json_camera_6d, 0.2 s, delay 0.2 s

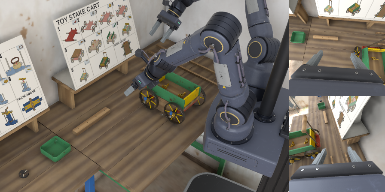R 62 -284 1840, -58 81 8, -65 -52 56, 70. L -33 -35 1514, -49 39 78, 64 -45 63, 93. Base. Camera 1967, 6 -77 -64
{"right": {"position": [0.062, -0.284, 1.840], "rotation": [-0.497, -0.276, -0.823, -0.646, -0.515, 0.563], "gripper": 0.070}, "left": {"position": [-0.033, -0.035, 1.514], "rotation": [-0.596, -0.803, 0.029, 0.638, -0.450, 0.625], "gripper": 0.093}, "base": [0.000, 0.000, 0.000]}

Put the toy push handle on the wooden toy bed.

{"done": true}
